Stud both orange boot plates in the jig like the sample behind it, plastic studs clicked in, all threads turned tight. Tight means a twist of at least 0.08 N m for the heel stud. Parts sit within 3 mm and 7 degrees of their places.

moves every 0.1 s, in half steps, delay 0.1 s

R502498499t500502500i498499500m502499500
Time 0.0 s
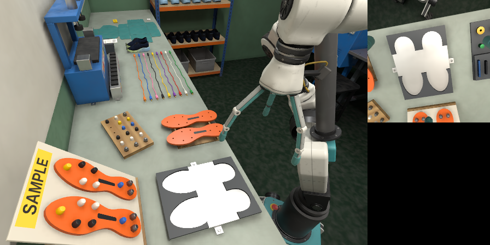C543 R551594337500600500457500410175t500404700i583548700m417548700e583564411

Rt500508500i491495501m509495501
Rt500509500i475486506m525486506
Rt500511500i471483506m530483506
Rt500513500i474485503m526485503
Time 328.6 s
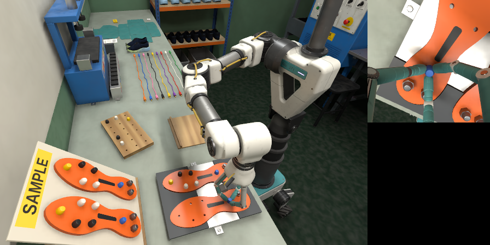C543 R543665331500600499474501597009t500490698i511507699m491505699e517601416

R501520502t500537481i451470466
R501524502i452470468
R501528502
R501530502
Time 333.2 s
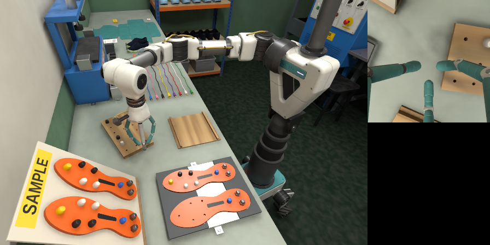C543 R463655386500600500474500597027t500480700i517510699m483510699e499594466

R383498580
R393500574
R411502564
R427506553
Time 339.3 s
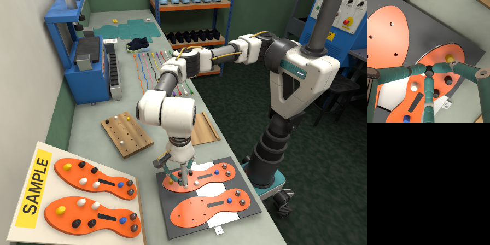C543 R504655341501600501474500597012t500489699i511507699m489507699e509593429

R578502412
R565506428
R547510447
R529516468
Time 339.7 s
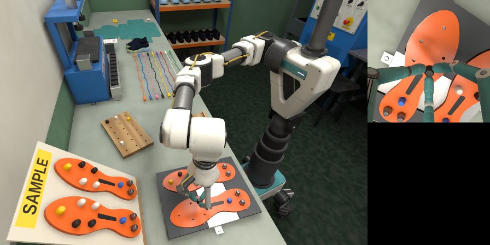C543 R518655324501600501474500597012t500489699i511507699m489507699e520592413

R514516486
hold
R503502501498500501500
R503498501
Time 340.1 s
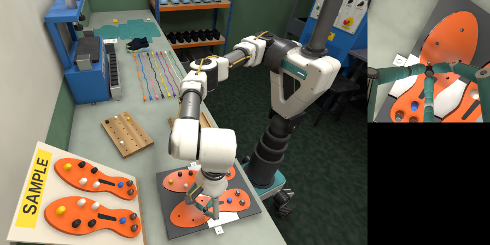C543 R521658320501600500474500597012t500489699i511507699m489507699e523593409

hold
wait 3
R501498502
hold
hold
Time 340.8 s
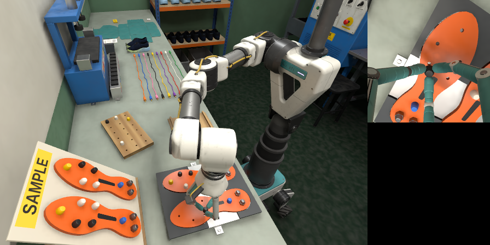C543 R521658320500600500474500597012t500489699i511507699m489507699e523593409

hold
R503500501
R503504501
R502508499
R503510498
R503512498i493495498m508496497
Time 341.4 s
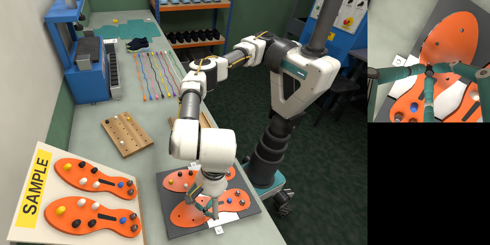C543 R521659320500600500474500597012t500489699i511507699m489507699e522594410

R504512499
R503512501
R503512501
R503512501
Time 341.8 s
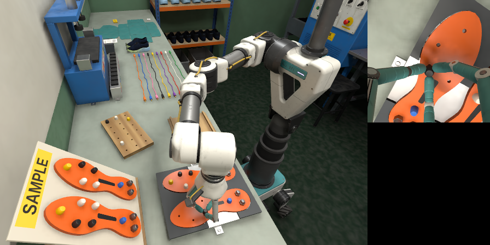C543 R521661320500600500474500597012t500489699i511506700m490507699e523595409

R503512501
R503512501
R502512499
R502512499
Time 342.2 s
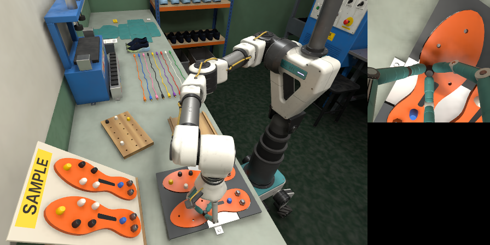C543 R521664320500600500474500597012t500489699i511506700m490507699e523596409

hold
hold
R503498501t500506498i490495496m508494497
hold
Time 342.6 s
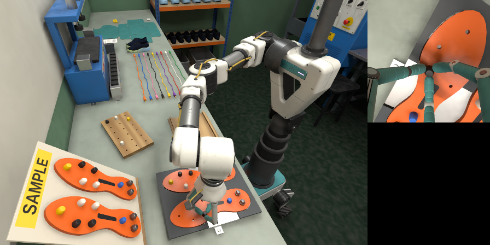C543 R521665320500600500474500597012t500489699i511506700m490507699e523597409

hold
Rt500507498i491495497
hold
hold
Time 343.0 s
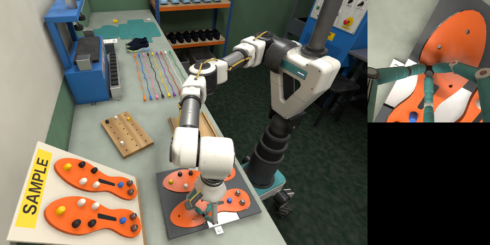C543 R521665320500600500474500597011t500489699i511507700m489506699e523597409

R503500501t500508497i489494496m510494496
R503502501t500517493i478487490m522488490
R503506501t500527488i466480482m534481482
R503508501t500529487i463478479m536479479
R503512501t500532485i458476475m540476475
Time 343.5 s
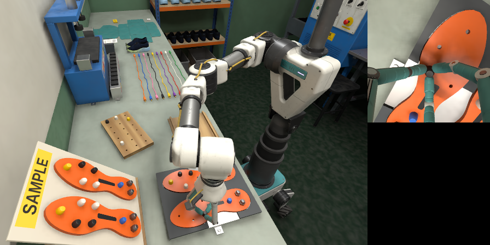C543 R521665320500600500474500597009t500490698i510506699m490507698e523597409

R503518501t500535482i454473470m544473471
R501524502t500539480i450471466m548471467
R501528502
R503528501t500539480m547471469
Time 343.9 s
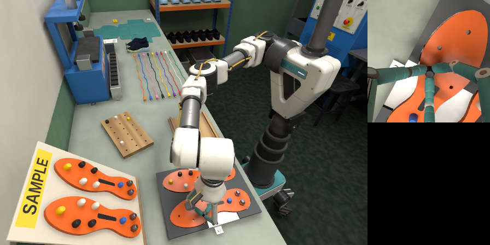C543 R521666320500600499474501597008t500491698i510506698m491507698e523597409

R503530501i450472467
hold
hold
R503518501
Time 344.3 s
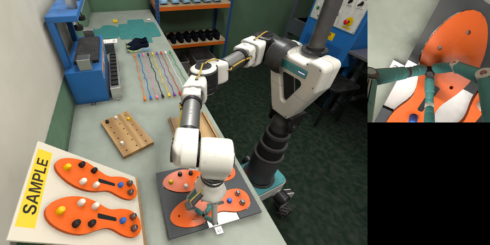C543 R521666320500600499475501597008t500491697i510506698m491507697e523597409

R503508501
R504500502
R504496502
R504496502
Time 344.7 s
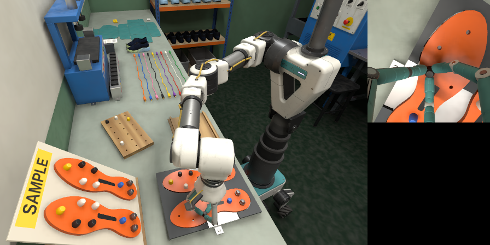C543 R521666320500600500475500597008t500491698i510506698m491507698e523597409

hold
hold
hold
hold
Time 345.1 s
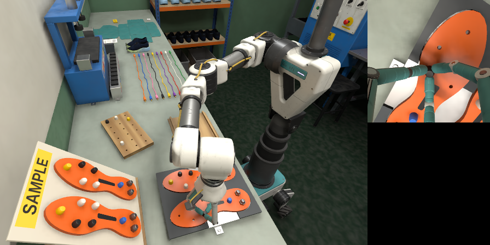C543 R521665320500600500474500597008t500491697i510506699m491507698e523597409

Rt500520492i473484487m526484488
Rt500499500i500500501m500500501
Ri501500500m499500500
Rt500499500i501500499m499500499
Rt500499500i501501499m499500499
Rt500498500m499501500
Rt500494500i504503500m495502500
Rt500493501m495502501
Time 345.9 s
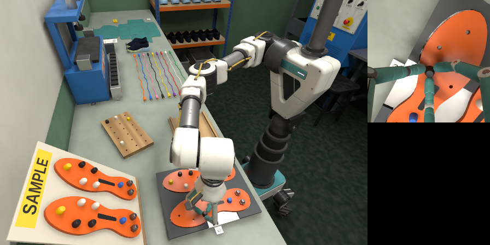C543 R521665320500600500474500597015t500487698i513508699m488508698e523597410

Ri503502501
hold
Ri501500500
Rt500499501
R503494501m499500500
R503486501
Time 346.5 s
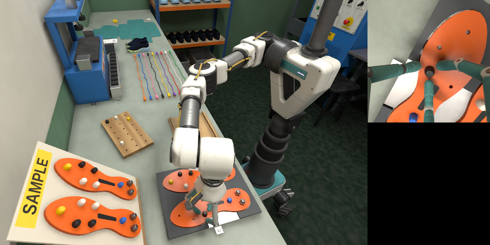C543 R521665320500600500474500597027t500480700i517510699m483510699e523597410

R499472503
R494458509
R481452525
R459456551
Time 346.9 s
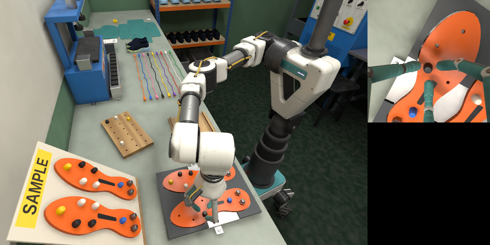C543 R521661321500600500474500597028t500480700i517510699m482510699e522595410

R437466578
R416478601
R405488616
R399494623
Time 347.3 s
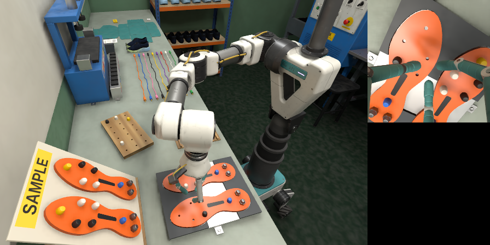C543 R509655334500600499475500597028t500480700i518510699m482510699e514592421

R400498624
R401498621
R401498621
R400498620
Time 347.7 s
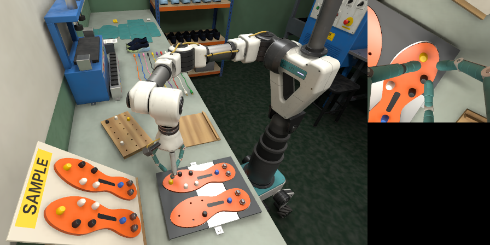C543 R491655356500600499474501597028t500480700i518510699m482510699e504593442

R397498619
R396498618
R393498614
R392498613
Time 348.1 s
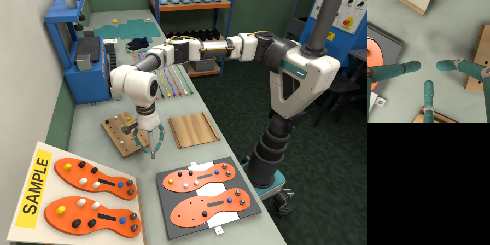C543 R473655376500600499474501597028t500480700i518510699m482510699e499593459

R390498612
R388498610
R387498609
R387498609
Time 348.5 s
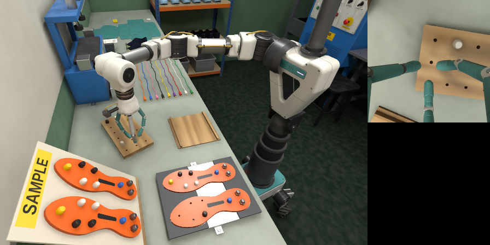C543 R453655396501600499474501597028t500480700i518510699m482510699e498593472

R387498609
R387498609
R392498605
R403498596
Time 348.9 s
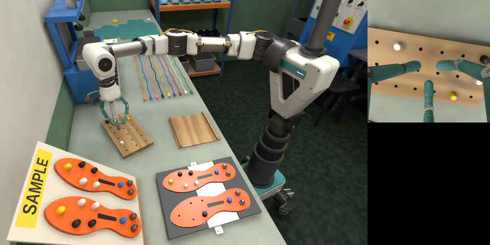C543 R433655415501600500474501597028t500480700i518510699m482510699e498591475

R417502582
R432506564
R453512545
R476516526
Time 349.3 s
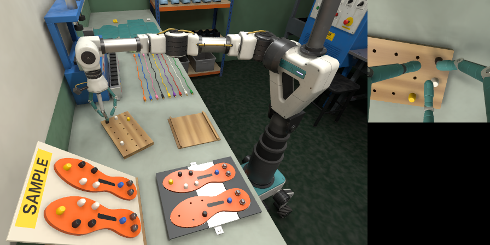C543 R418656429501600499474501597028t500480700i518510699m482510699e499590469

R493514512
hold
R506502501
hold
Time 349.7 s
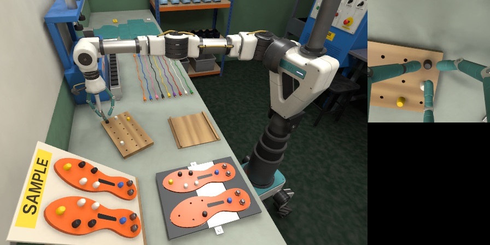C543 R415659431500600500474500597028t500480700i518510699m482510699e499590464

hold
hold
hold
R512496499
hold
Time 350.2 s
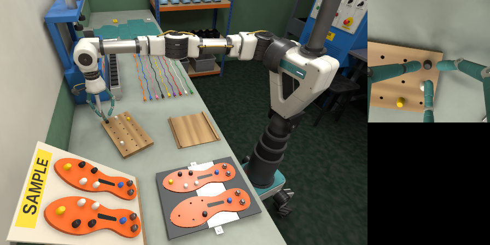C543 R415659431500600500474500597028t500480700i518510699m482510699e499590464

hold
hold
hold
R508508497
R508520497
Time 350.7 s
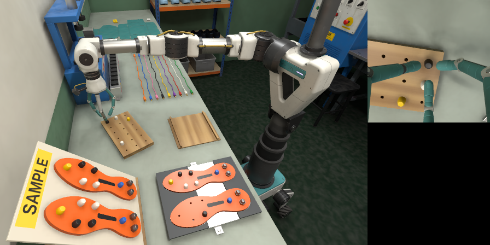C543 R415659431500600500474500597028t500480700i518510699m482510699e499590466

R508530497
R506530498
R507524500
R506516501
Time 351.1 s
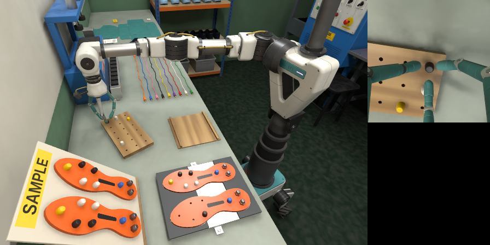C543 R416664431500600500474500597028t500480700i518510699m482510699e499593466

R506508501
hold
hold
hold
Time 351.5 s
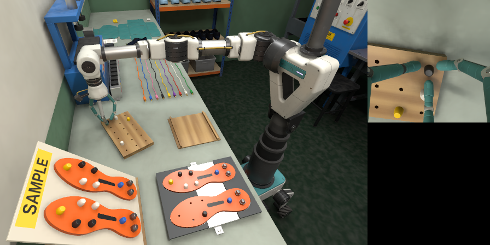C543 R415666431500600500474500597028t500480700i518510699m482510699e499594466

Rt500504499i498499500m502499500
Rt500506499i496498500m504498500
Rt500505500m504498500
Rt500504500i496498500m504498500
Rt500504500i496498500m504498500
